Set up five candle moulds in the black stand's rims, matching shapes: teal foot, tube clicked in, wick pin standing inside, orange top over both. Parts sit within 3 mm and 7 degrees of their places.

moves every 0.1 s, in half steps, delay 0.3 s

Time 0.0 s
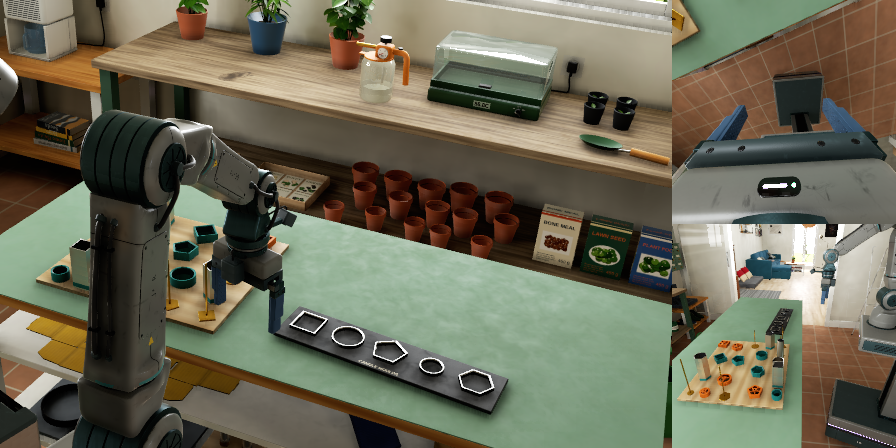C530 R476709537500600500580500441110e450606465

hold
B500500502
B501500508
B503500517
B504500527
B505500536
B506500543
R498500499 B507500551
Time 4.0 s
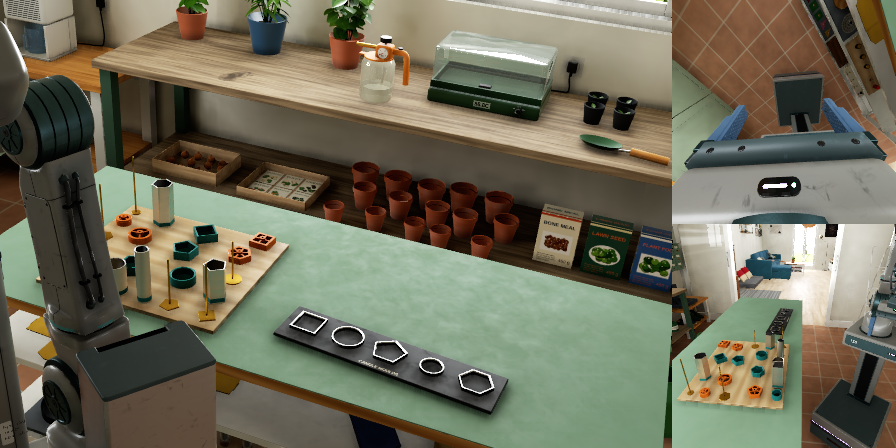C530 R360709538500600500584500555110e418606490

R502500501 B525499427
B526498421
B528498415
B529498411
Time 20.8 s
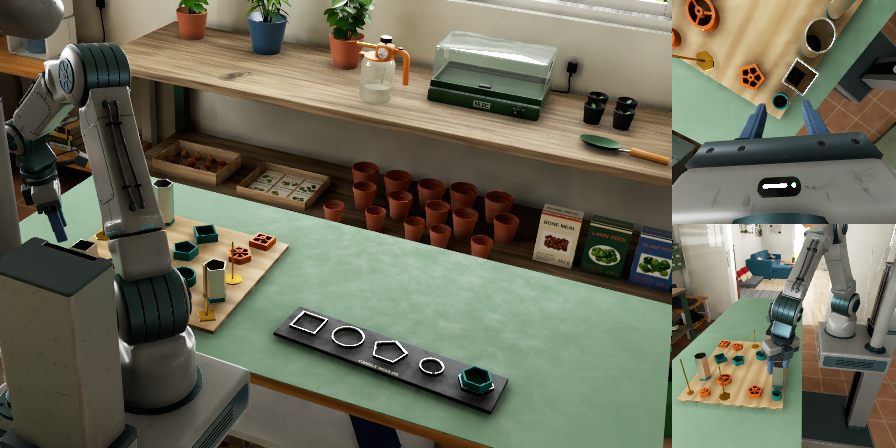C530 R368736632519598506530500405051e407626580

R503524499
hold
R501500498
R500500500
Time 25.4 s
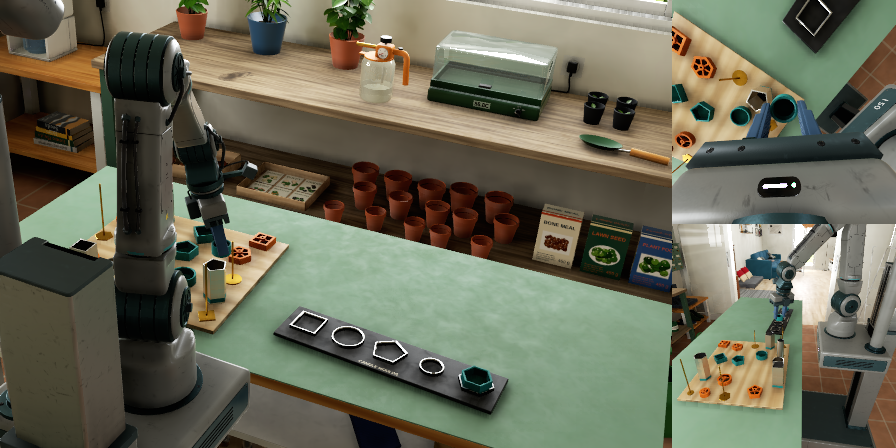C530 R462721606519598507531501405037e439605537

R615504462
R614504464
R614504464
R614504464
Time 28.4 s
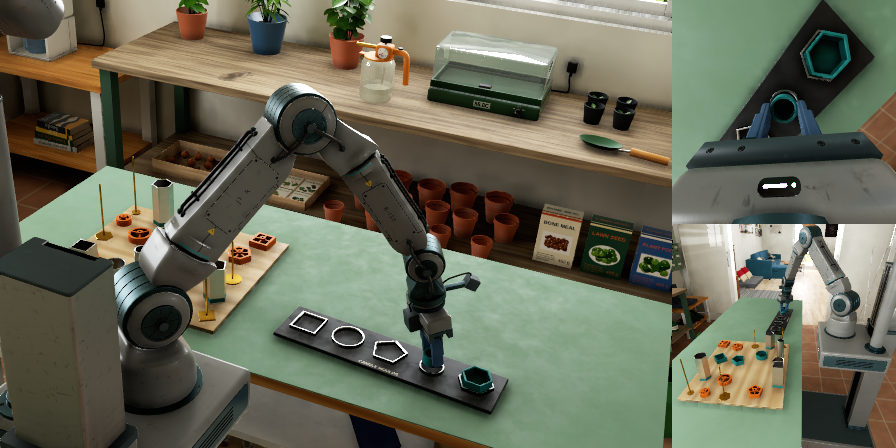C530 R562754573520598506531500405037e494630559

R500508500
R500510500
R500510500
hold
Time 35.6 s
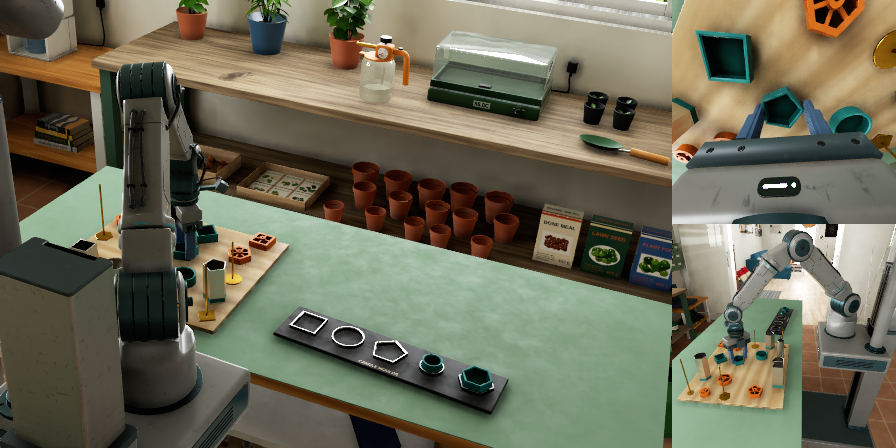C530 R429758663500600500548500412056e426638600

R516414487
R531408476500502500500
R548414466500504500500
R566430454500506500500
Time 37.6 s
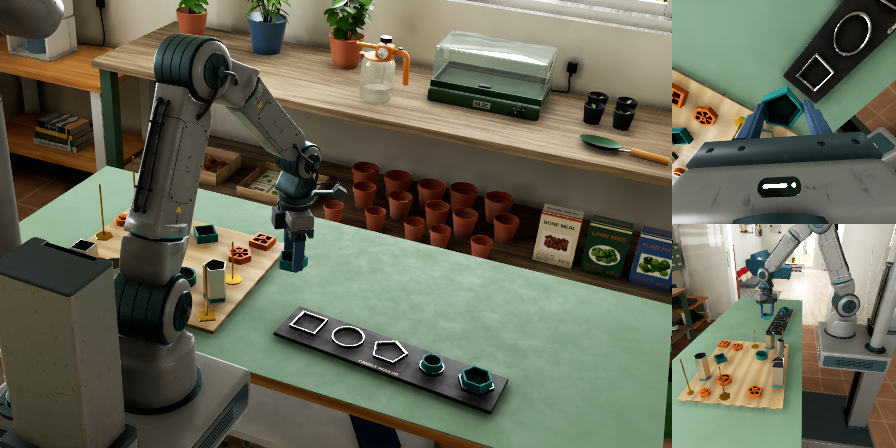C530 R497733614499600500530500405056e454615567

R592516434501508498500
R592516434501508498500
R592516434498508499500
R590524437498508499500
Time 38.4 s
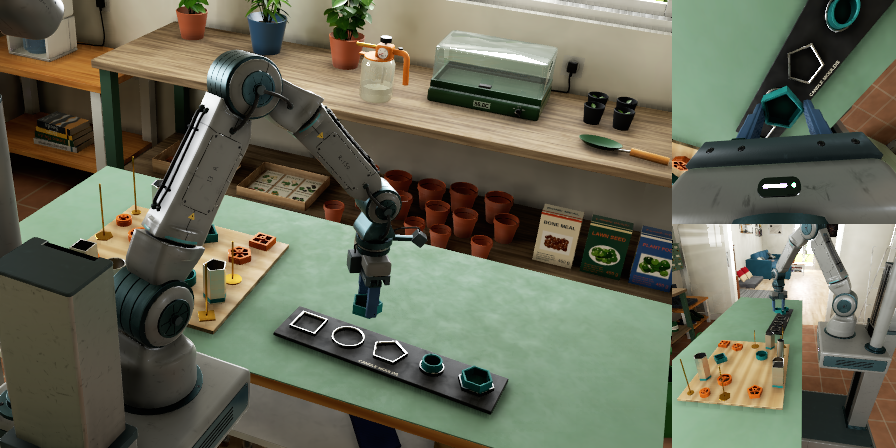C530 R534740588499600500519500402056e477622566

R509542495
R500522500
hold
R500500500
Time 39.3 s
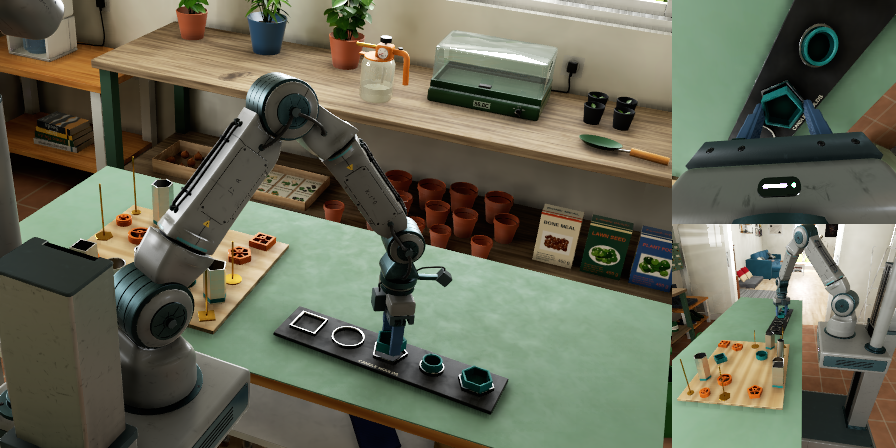C530 R543753582500600500517500401056e486629568

R500510500500502500500
R498510499
R498512499
R500512500
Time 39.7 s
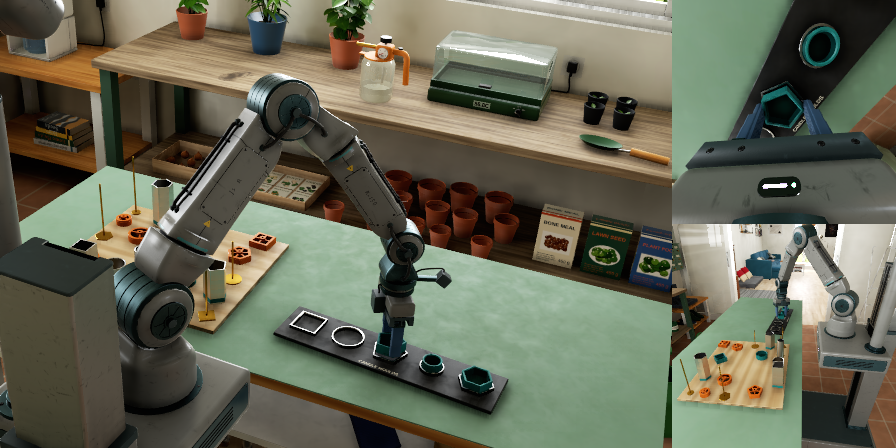C530 R543755582500600499517499401056e487630569

R500510500
hold
R500502500
hold
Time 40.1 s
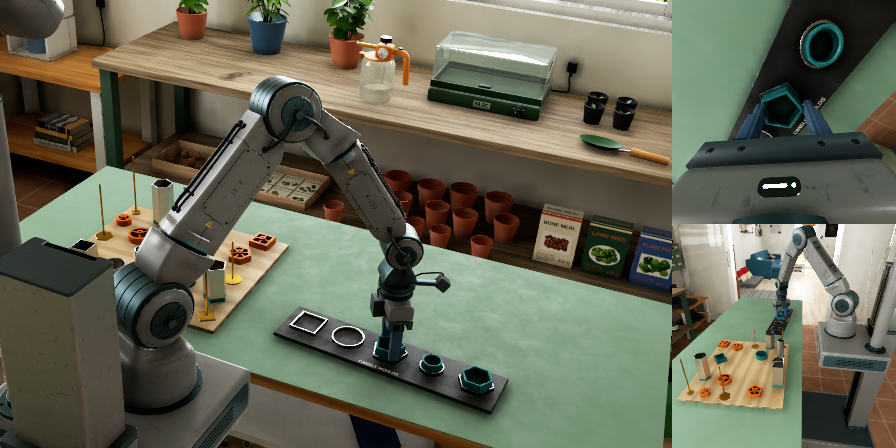C530 R543758582500600499516499401056e488631570

hold
R500500500498500499510
hold
hold
hold
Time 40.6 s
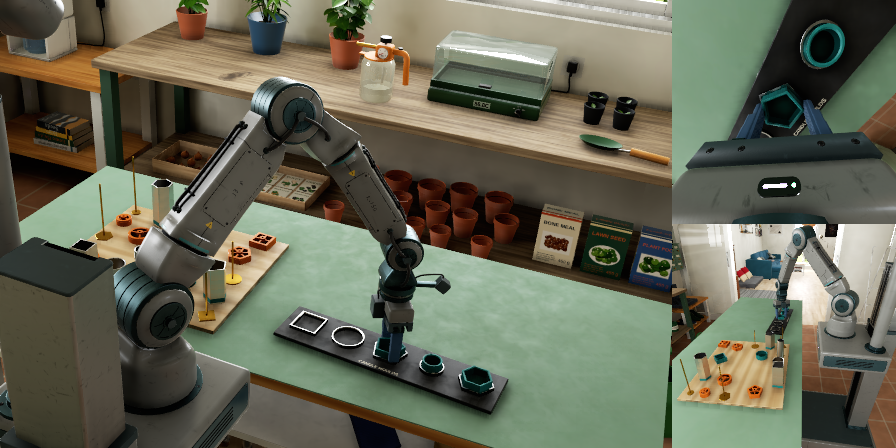C530 R543758582500600499516499401056e488631570

R500498500
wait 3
R500482500
R497462501500498500503
R482442508
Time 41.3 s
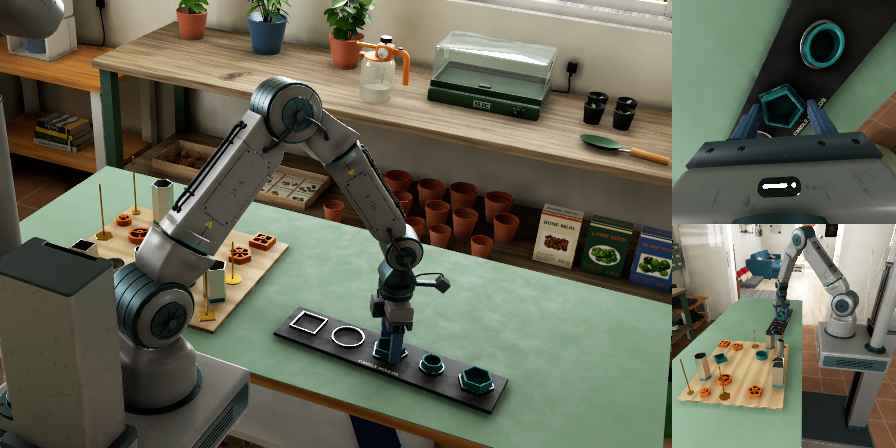C530 R542758582501600499516499401066e488631570

R463436517500496500500
R438442531500494500500
R416456542500492500500
R403470547500492500500
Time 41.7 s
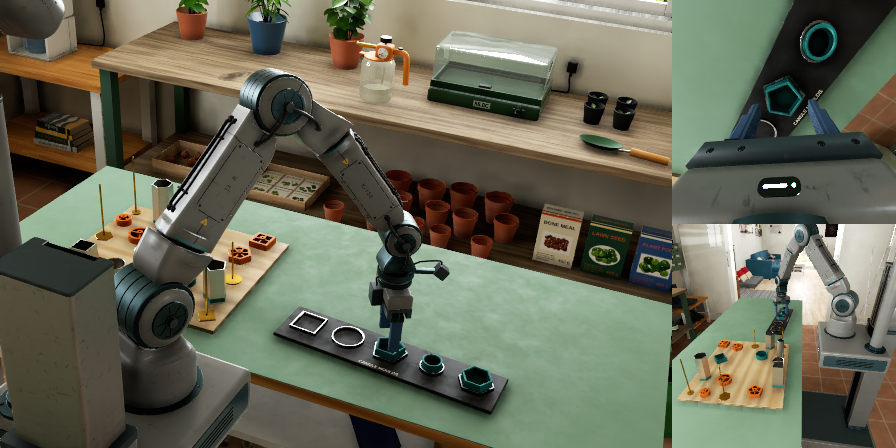C530 R539747583501600499518499402069e480625568

R398480549501492503500
R395486550501490503500
R397486551499490502500
R395486550500490500500
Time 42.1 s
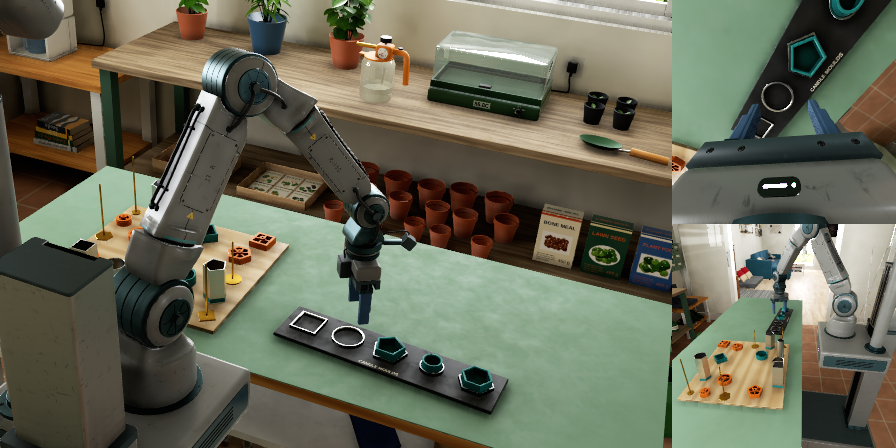C530 R520740592501600499523499403069e466617566

R395486550502490501500
R395486550502490501500
R396486553499490502500
R395486552499490502500
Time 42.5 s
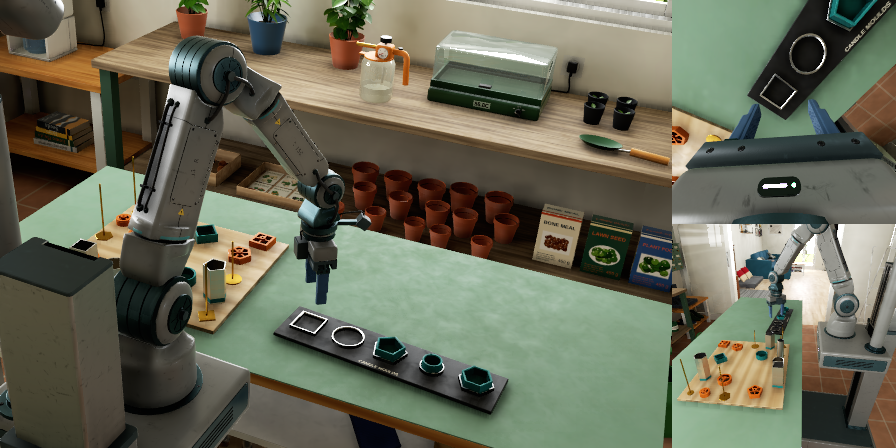C530 R499738603501600500530500405069e455613564

R397486551500490500500
R395486550502490501500
R397486551502490501500
R397486551501492503500
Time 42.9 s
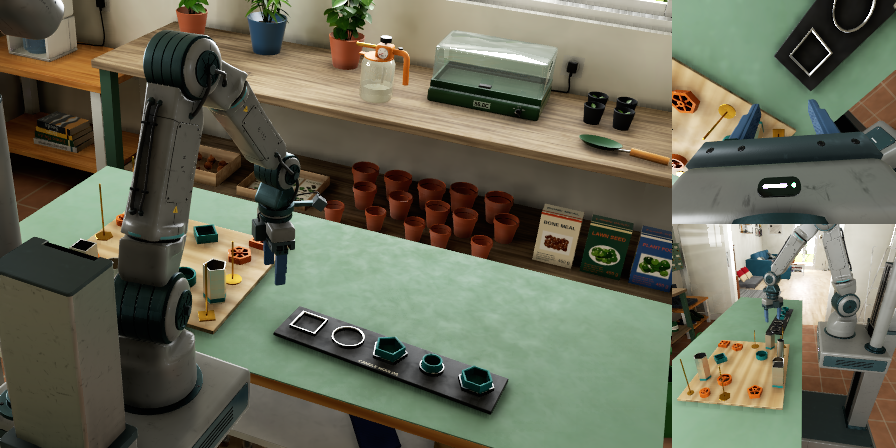C530 R478735613501600500537499407069e446612562

R397488551499492502500
R395496552500490500500
R397508551502490501500
R406524546501490503500
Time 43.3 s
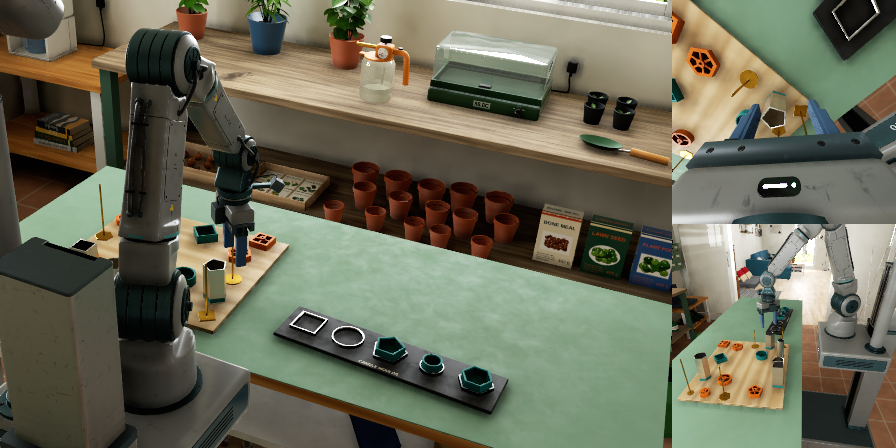C530 R456732624500600500542500409069e439611563

R419540540501492503500e463526550
R440560530500494500500e467532556
R462570519e477534557
R484564508
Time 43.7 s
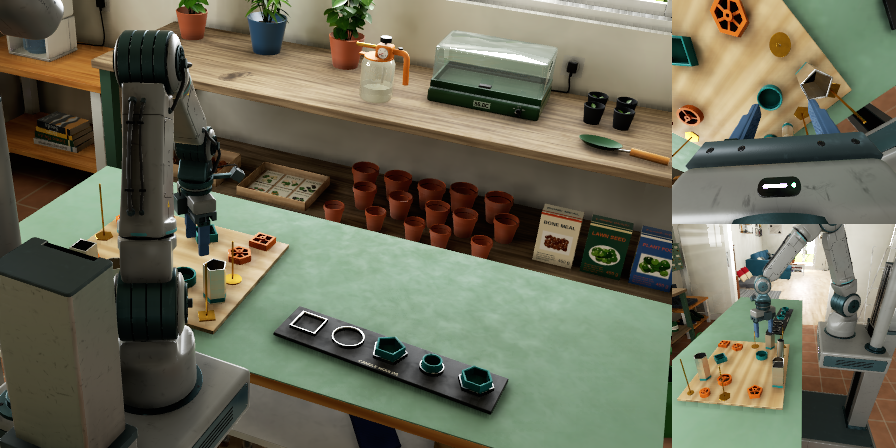C530 R437736633499600500548501413069e432615571

R497546503
R500524500
R501508498
hold
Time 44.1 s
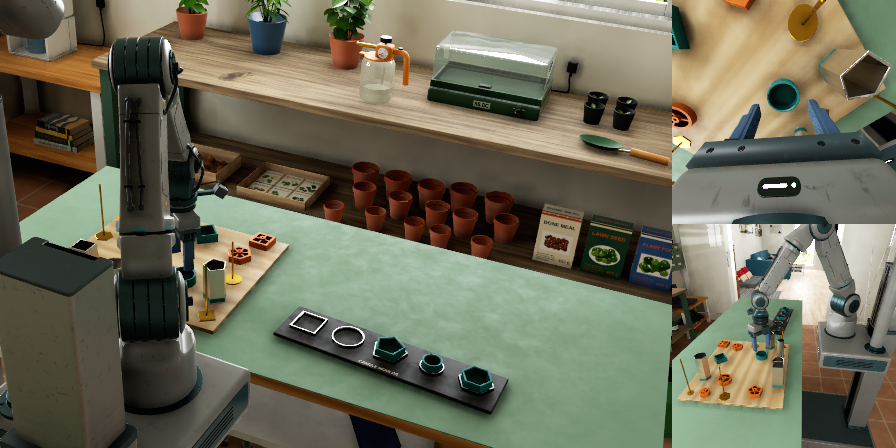C530 R432749636500600500549500413069e429621581

hold
R501510503
R501524503
R501532503
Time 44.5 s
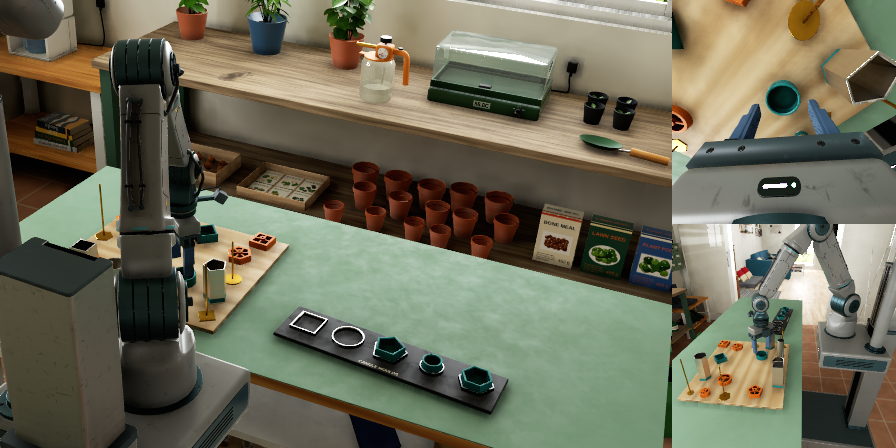C530 R432750636500600500549501413069e429621581

R500530500
R500524500
R500518500
R500512500
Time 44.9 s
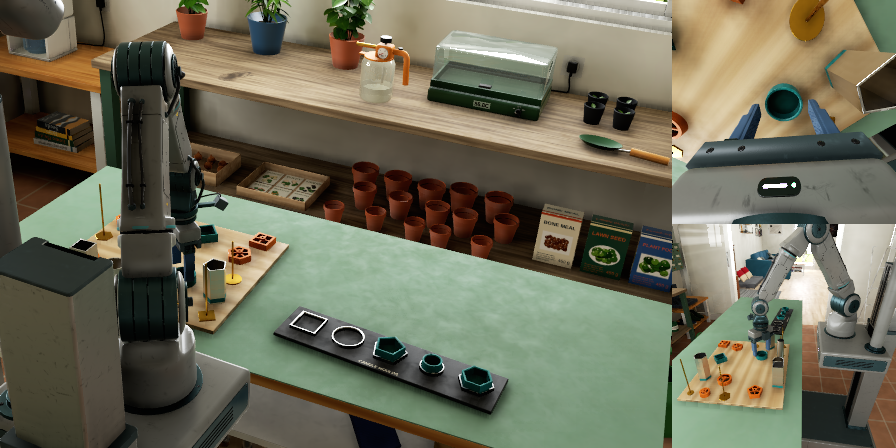C530 R432755636500600501549501413069e429624585

R500504500502498501460
R500500500500498500460
R500498500500500500460
R500498500500502500490
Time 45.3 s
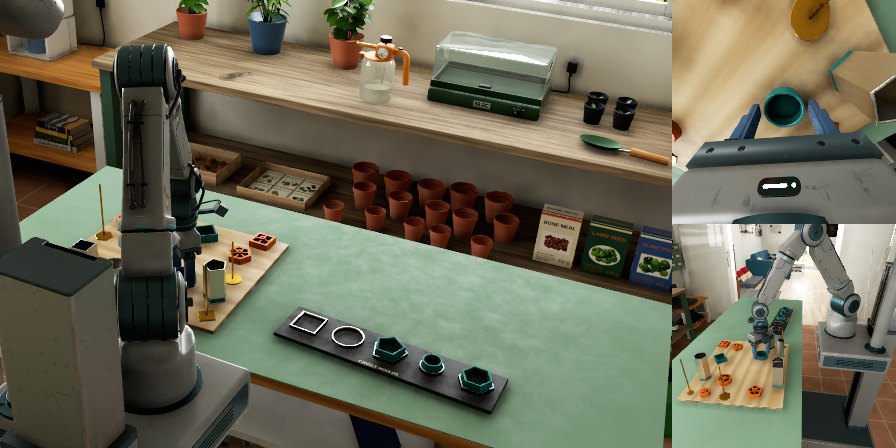C530 R432758636500600501550501413056e429626587

R500498500500500500490
R500500500500500500490
R500500500
hold
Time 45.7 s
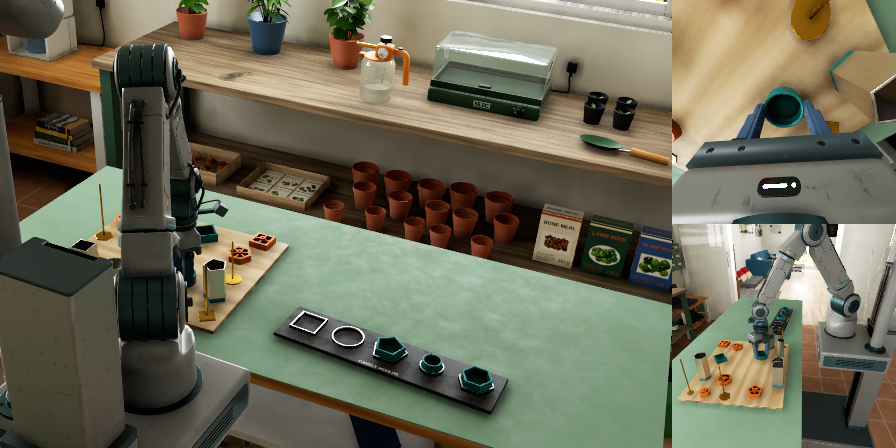C530 R432757636500600501550501413055e429626587

hold
hold
R500482500
R503462499
R508434497
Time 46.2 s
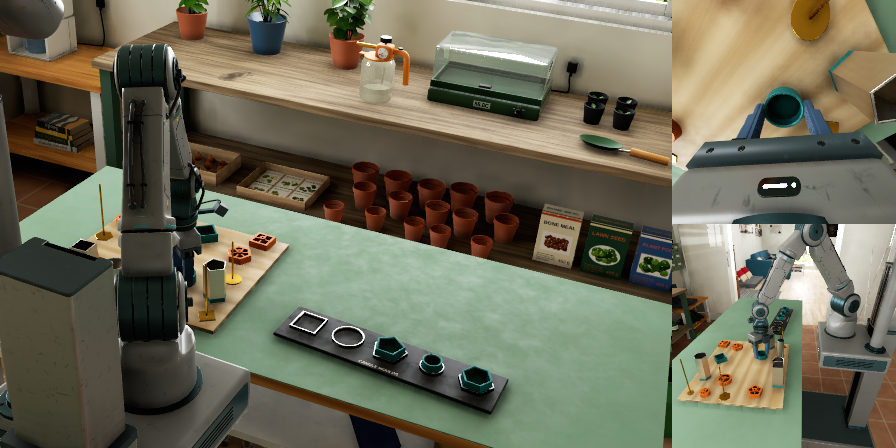C530 R432758636500600501550501413055e429626587

R514416493
R527406487
R542410481
R563426472
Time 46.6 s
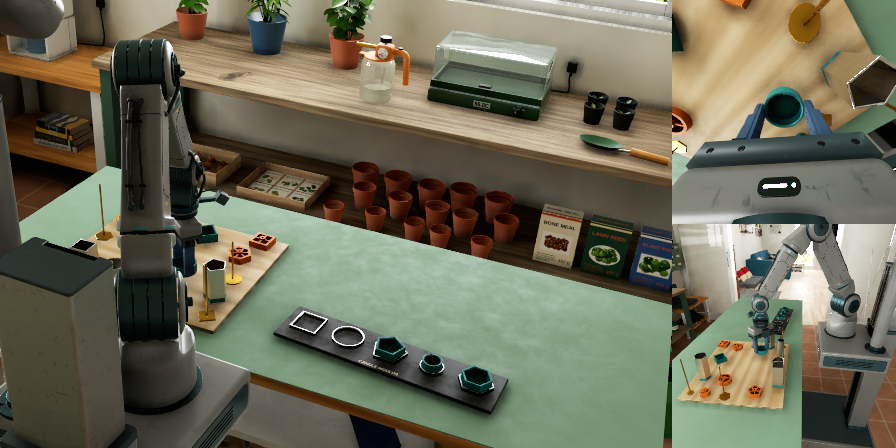C530 R433746636500600501550501413055e430619579

R576444462
R589464456
R597480453
R599496452
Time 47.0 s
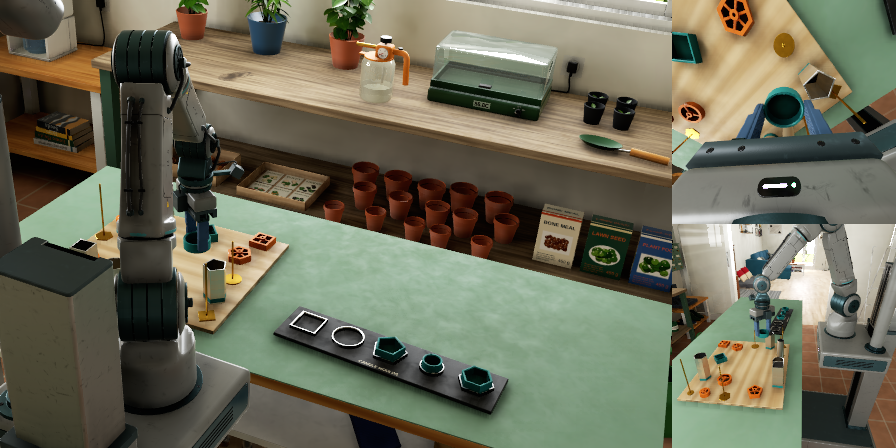C530 R445730630500600501550501413055e435612565

R599506452
R599514452
R599520452
R599526452
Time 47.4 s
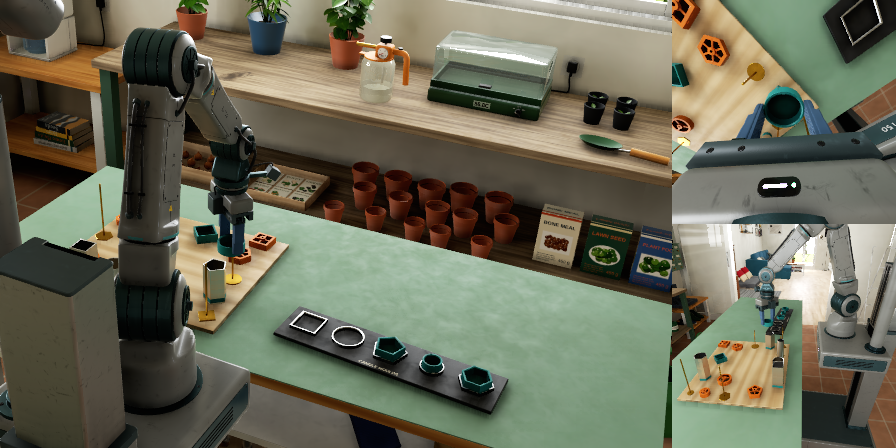C530 R465728620499600501550501413055e441610559

R597528453
R597528453
R597528453
R599528454
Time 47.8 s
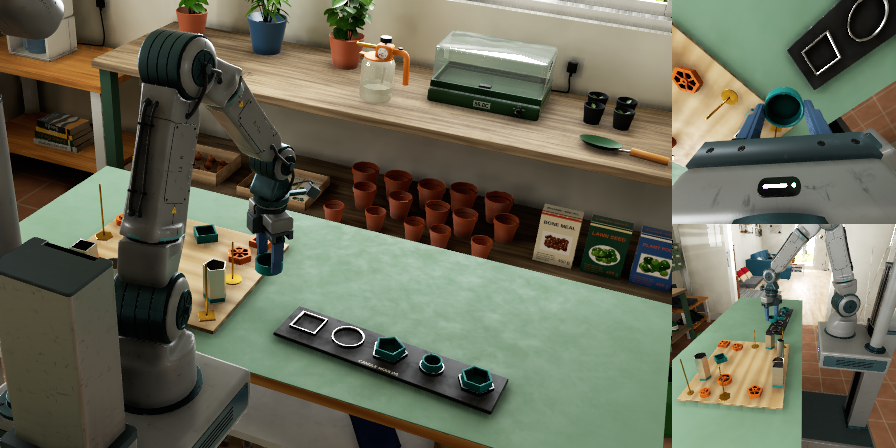C530 R485733611499600501550501413055e449611561

R599528454
R597532453
R592534455
R575544464
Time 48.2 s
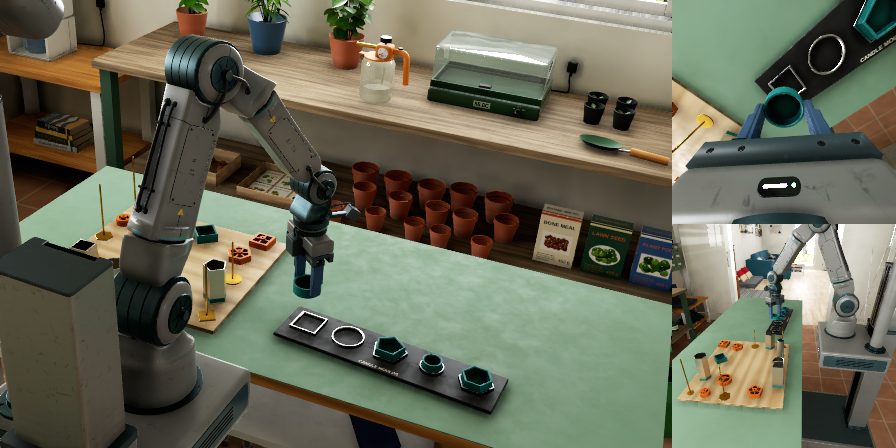C530 R505739601500600501550501413055e459615565

R554550474
R529550486
R511538494
R501520498
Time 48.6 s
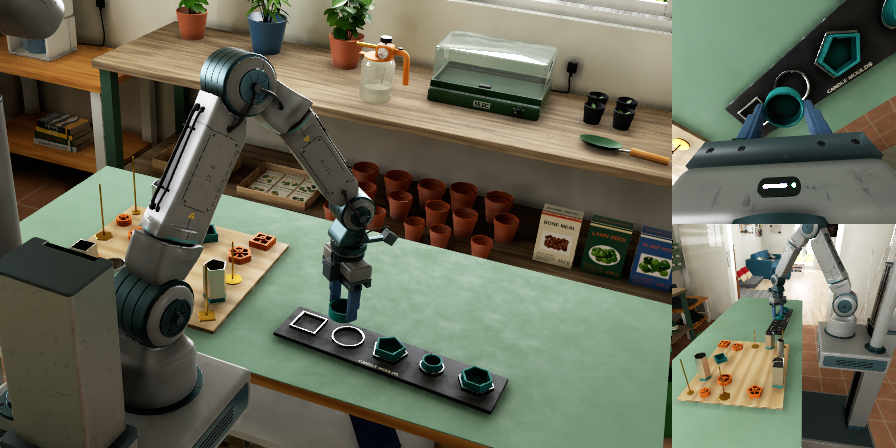C530 R521748594499600501550501413055e472621568

hold
R500500500
hold
hold
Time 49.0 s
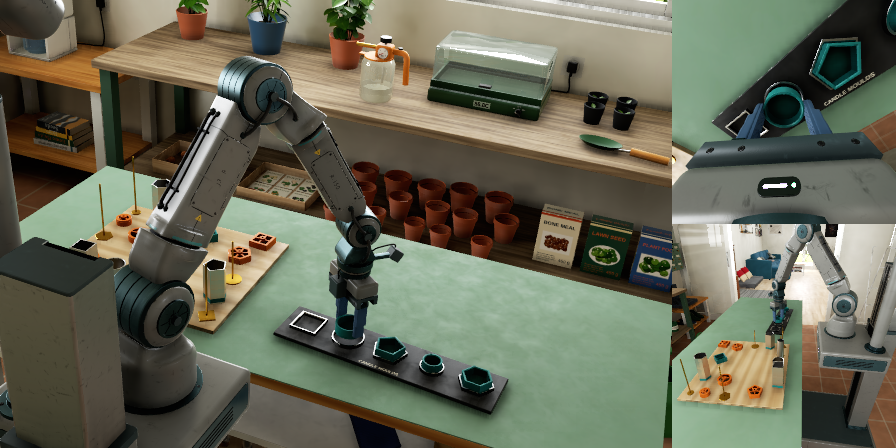C530 R522753593500600501550501413055e475623570

R500504500
R498508499497500501500
R498510499
R500508500
R500510500
R500510500
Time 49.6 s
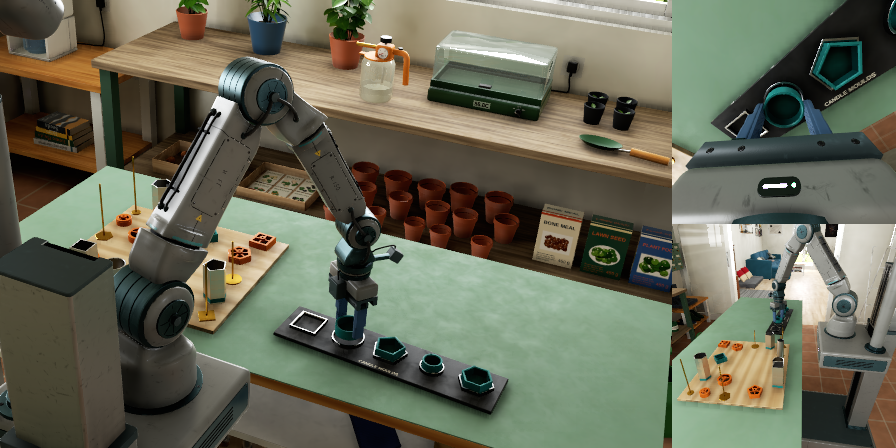C530 R522754593500600500550500413055e476624571

R500510500
R500508500
R500510500
R500510500
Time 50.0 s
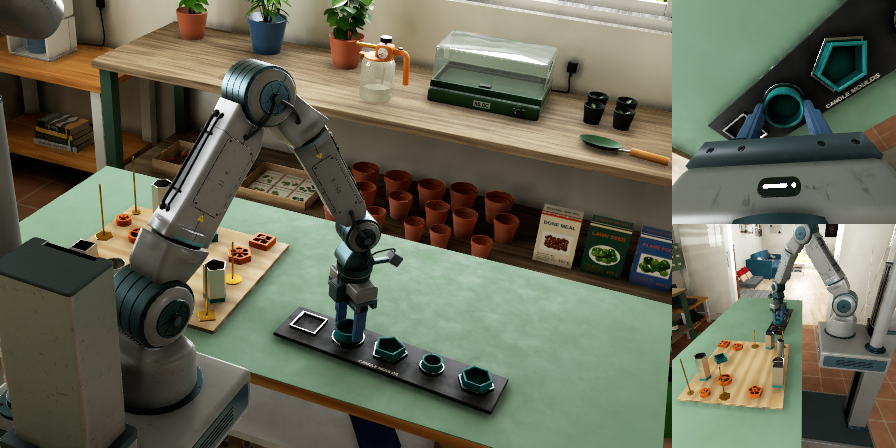C530 R522756593499600499550500413055e477625572

hold
hold
R500502500500500500510
hold
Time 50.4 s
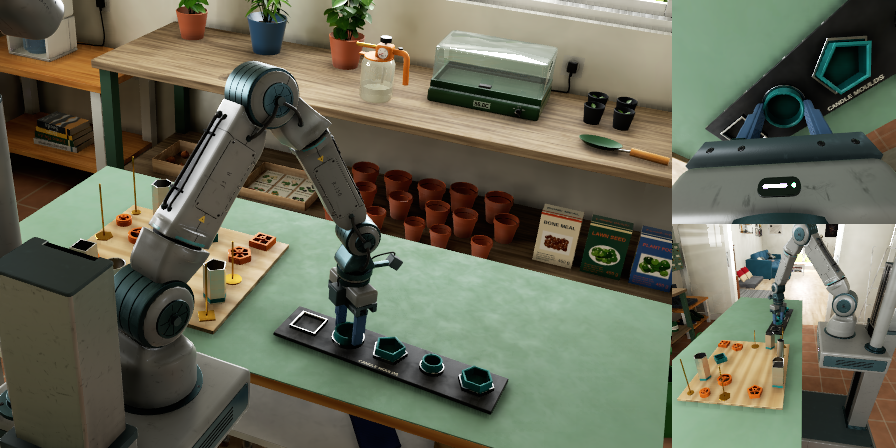C530 R522758593500600500550500413055e478626573

hold
hold
R500498500
hold
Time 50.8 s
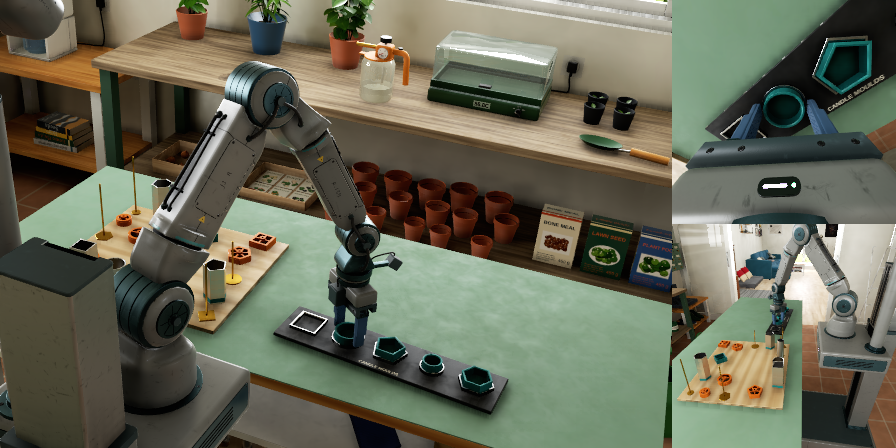C530 R522758593500600500550500413065e478626573

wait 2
R498482499
R497462503
R488444513500502500500
R476440527
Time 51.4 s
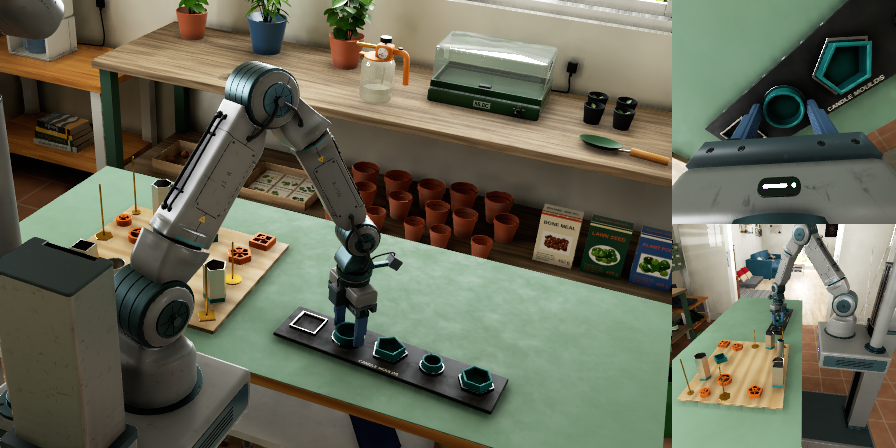C530 R522757593500600500550500413065e477625572

R456450549500502500500
R439464566500504500495
R429480579
R425490584500504500500
